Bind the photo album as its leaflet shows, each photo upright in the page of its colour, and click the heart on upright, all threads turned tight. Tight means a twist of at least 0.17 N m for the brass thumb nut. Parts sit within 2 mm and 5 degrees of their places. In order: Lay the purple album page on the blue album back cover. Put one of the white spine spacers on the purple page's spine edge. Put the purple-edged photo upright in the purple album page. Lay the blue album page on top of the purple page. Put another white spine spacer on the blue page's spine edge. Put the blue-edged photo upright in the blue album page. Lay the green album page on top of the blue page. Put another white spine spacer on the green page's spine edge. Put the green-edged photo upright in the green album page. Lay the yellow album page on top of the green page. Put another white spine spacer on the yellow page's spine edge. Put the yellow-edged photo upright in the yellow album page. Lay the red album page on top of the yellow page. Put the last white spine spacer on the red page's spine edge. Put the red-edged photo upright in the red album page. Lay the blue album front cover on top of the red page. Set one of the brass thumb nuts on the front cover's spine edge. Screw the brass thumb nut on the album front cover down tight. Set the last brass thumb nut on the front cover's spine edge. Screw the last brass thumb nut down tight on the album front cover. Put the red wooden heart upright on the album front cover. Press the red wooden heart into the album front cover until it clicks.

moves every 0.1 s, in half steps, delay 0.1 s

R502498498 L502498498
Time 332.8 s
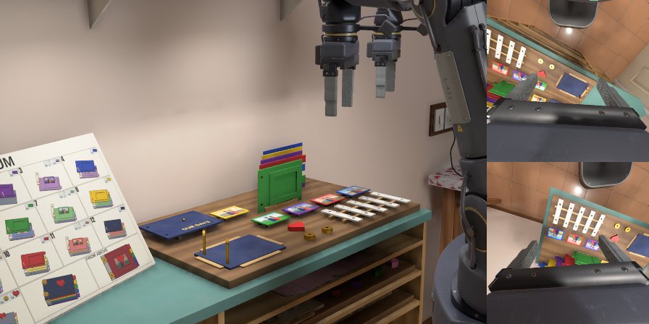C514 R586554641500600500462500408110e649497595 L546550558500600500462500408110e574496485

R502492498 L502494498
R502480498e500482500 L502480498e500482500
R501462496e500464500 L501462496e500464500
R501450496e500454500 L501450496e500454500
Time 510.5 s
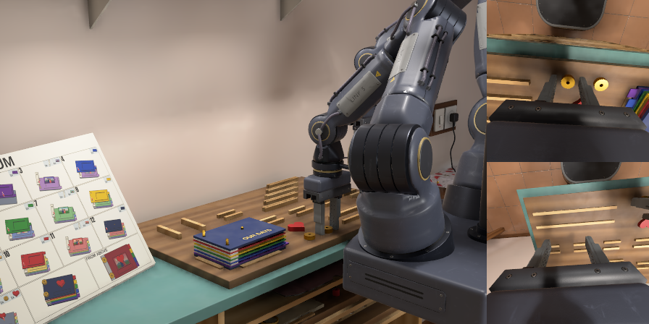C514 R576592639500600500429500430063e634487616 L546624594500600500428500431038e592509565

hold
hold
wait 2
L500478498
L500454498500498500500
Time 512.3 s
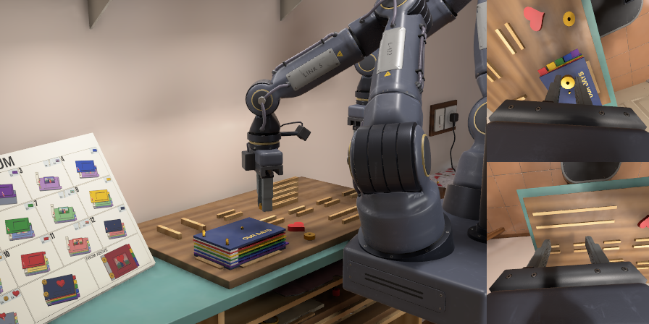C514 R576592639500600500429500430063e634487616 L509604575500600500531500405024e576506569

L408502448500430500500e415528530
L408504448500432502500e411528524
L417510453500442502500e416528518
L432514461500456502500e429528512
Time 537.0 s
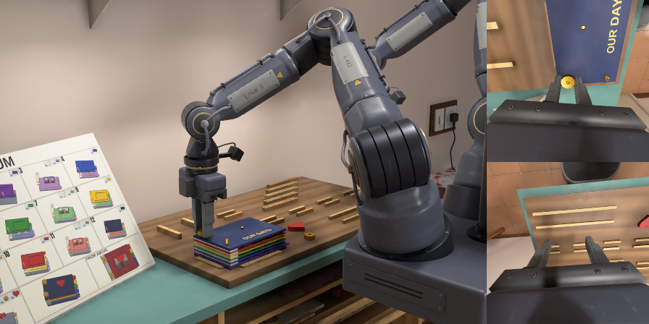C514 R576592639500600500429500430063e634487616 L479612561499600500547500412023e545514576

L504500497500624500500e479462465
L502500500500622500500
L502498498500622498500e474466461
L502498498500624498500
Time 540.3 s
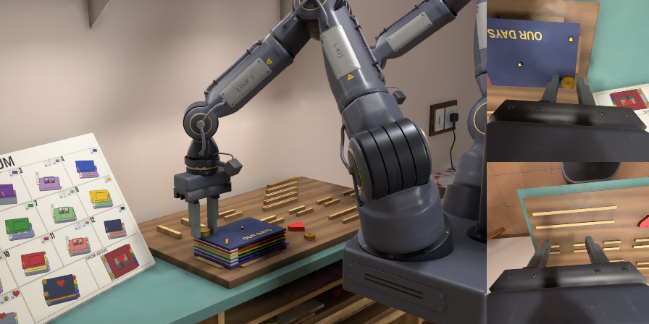C514 R576592639500600500429500430063e634487616 L479613561500600500433500426031e539503564

L500500498500374500500
L502500498500374500500e522544541
L502500498502374500500
L502498498502378500500e517542534
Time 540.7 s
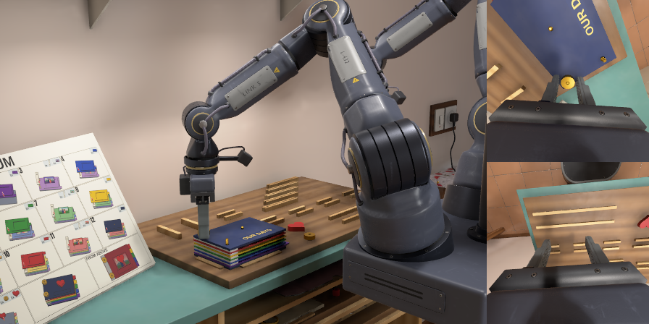C514 R576592639500600500429500430063e634487616 L479613561500600500518500402031e544511573

L499498496500378500500
L500500498500376500500e514544528
L500500498500378500500
L502500498500376500500e509540523
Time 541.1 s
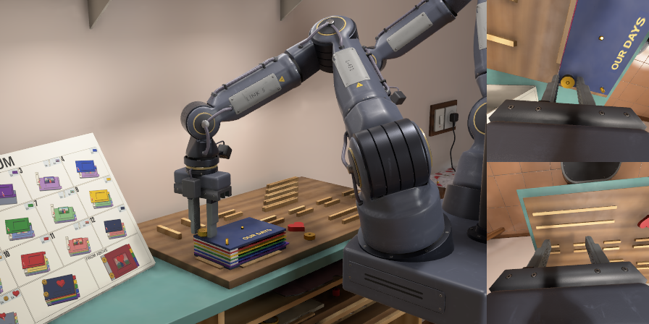C514 R576592639500600500429500430063e634487616 L479613561500600500588500452031e547520579

L502498498500376500500
L502500498502376500500e507538519
L500500498502392500469
L500500498500476500500
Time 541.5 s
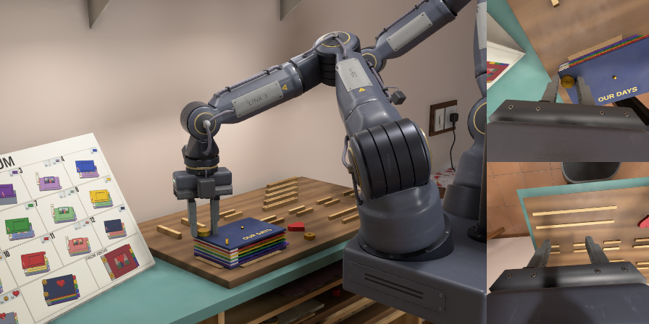C514 R576592639500600500429500430063e634487616 L480613561500600500593500538031e549527584

L500498498500566500500e497484492
L502498498500614500500
L502498498500626500500e492466483
L502498498500624500500
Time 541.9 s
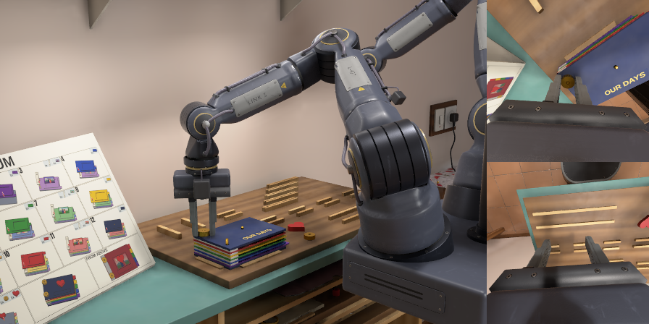C514 R576592639500600500429500430063e635487616 L479613561500600500600500494024e549526583

L502498498500624500500e487464478
L502498498500624500500
L502498498500624500500e486462474
L502498498502622500500
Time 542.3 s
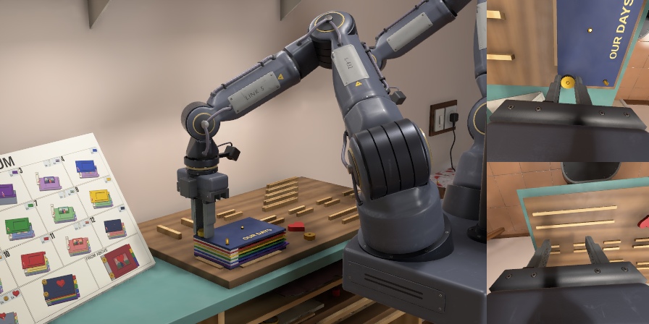C514 R576592639500600500429500430063e634487616 L479613561500600500557500418023e547517578

L502498500502624500500e481462468
L502498500500624500500
L502498500500624500500e479464463
L502498498500624500500
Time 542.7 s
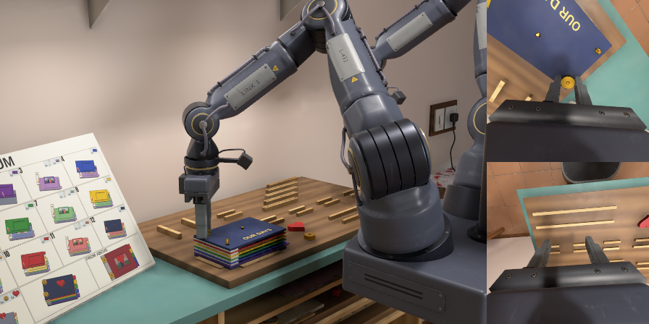C514 R576592639500600500429500430063e634487616 L479613561499600500473500404023e543509571

L502498498500626500500e474464457
L502498498500626500500
L502498500500626500500e472470455
L502498500500626500500
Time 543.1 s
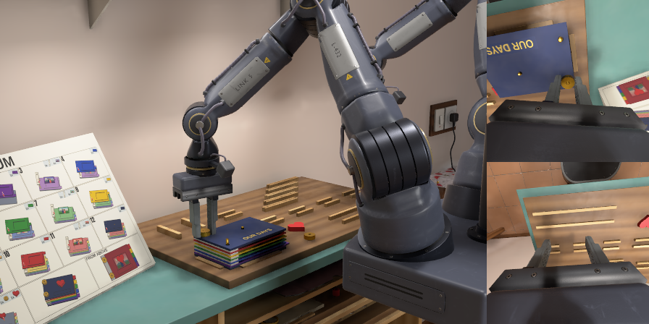C514 R576592639500600500429500430063e634487616 L479613561500600500408500461023e538501562

L502498498500500500500
hold
hold
hold
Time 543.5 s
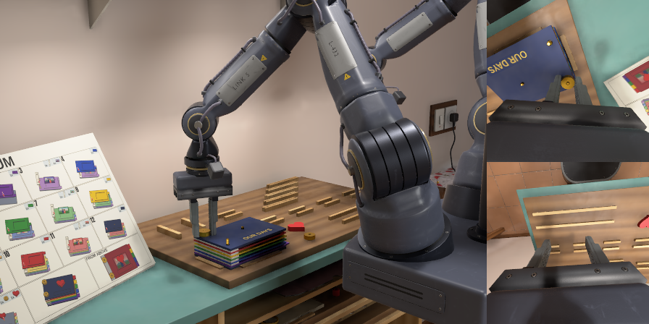C514 R576592639500600500429500430063e634487616 L479613561500600500404500472023e536499559

hold
L500498500500500500500
L500498500500510500500e500502502
L500498500500518500500e498500498
L502498498500516500500
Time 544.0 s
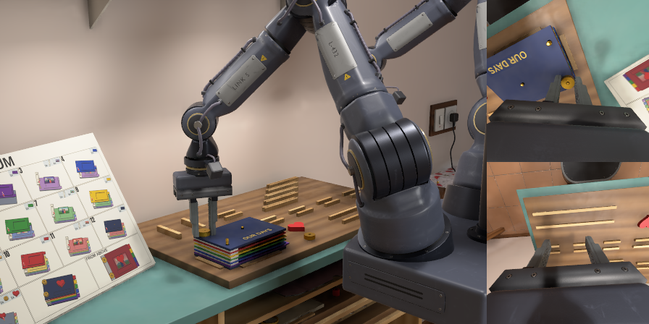C514 R576592639500600500429500430063e634487616 L479613561500600500403500475023e536500559

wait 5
L503500495
hold
hold
L501500496500506500500
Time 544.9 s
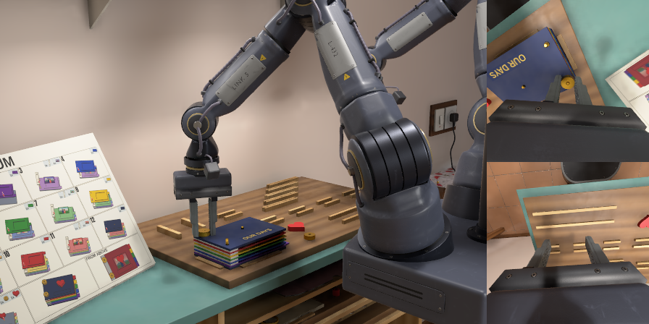C514 R576592639500600500429500430063e634487616 L479613561500600500402500480023e535499558

L501498496500512500500
hold
hold
L502498498500502500510
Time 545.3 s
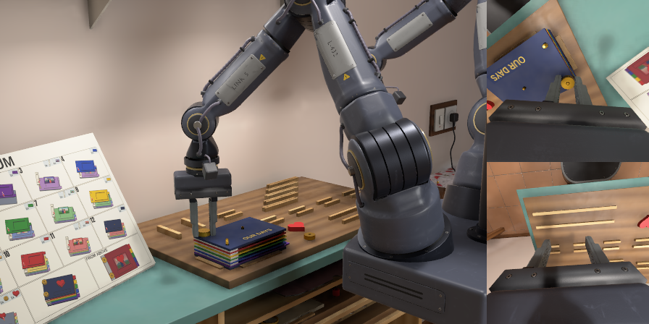C514 R576592639500600500429500430063e634487616 L479613561500600500401500485023e535499557

hold
hold
hold
L502496500
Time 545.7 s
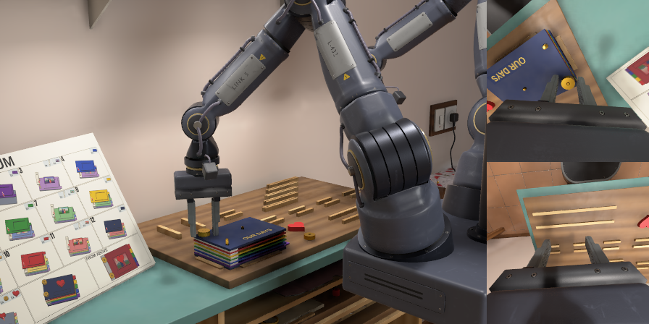C514 R576592639500600500429500430063e634487616 L480613561500600500401500485033e535499557

L506478501
L515460504500500500507
L543456516500494500500e558478496
L575464528500486500500e583480503
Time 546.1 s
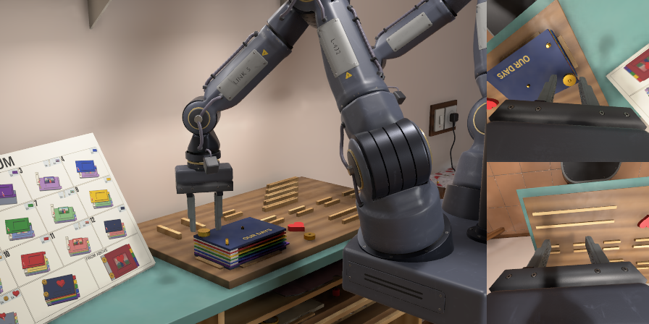C514 R576592639500600500429500430063e634487616 L481609561500600500401500485040e538496556

L607480542500474500500e602486510
L620494548500464500500e611498515
L626502549500456500500e619508516
L626504549500452500500e622516509
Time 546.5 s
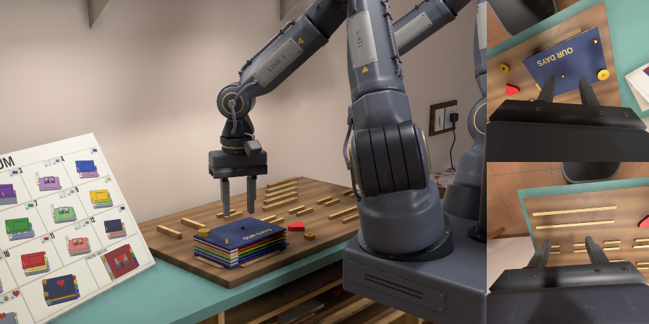C514 R576592639500600500429500430063e634487616 L500604569500600500405500469040e558493557

L624504548500454498500e619522502
L615508545502458498500e609526497
L594524537502466498500
L566538525500476498500
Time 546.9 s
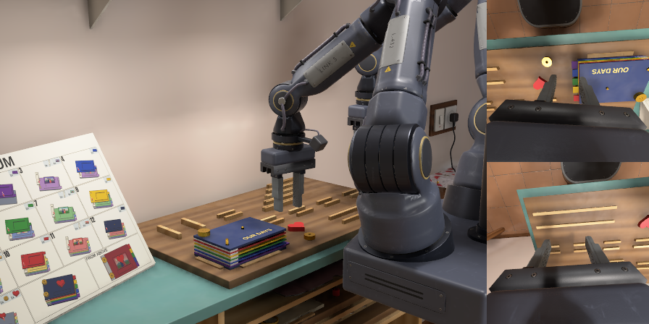C514 R576592639500600500429500430063e634487616 L526605579499600500420499440040e583498557

L536542513500486498500
L515534504
L502520498502500500500
hold
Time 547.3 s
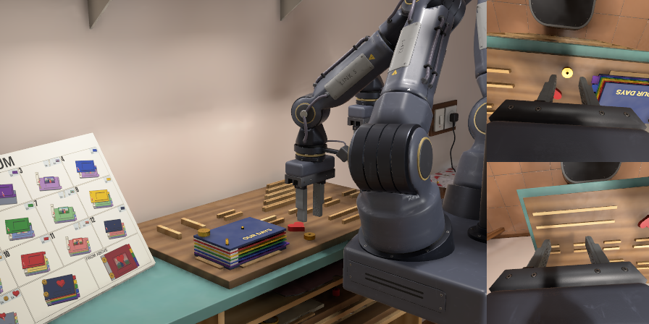C514 R576592639500600500429500430063e634487616 L535613583500600500428500431040e589503560

hold
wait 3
L498500498
hold
hold
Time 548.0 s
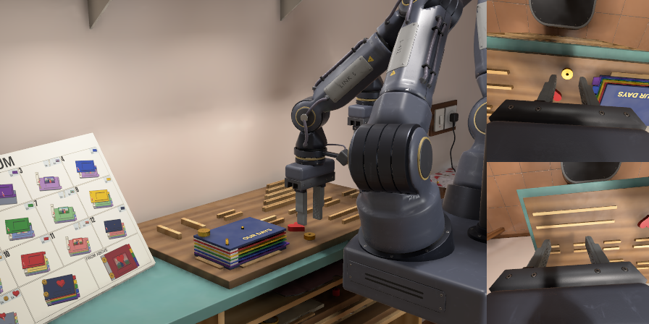C514 R576592639500600500429500430063e634487616 L535614583500600500428500431040e588503561

hold
L502516500
L502532500
L500538500e489522526
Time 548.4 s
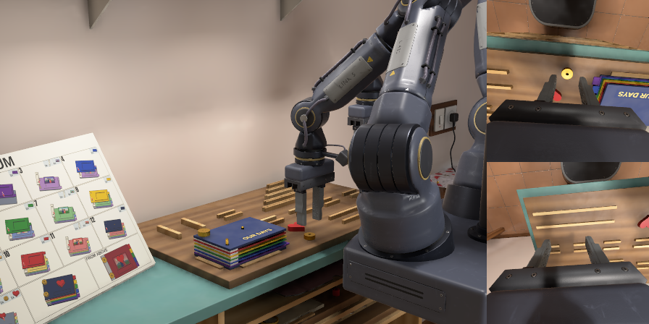C514 R576592639500600500429500430063e634487616 L535615583500600500428500431040e588503562

L500534498
L500524498
L499516496
L500508498
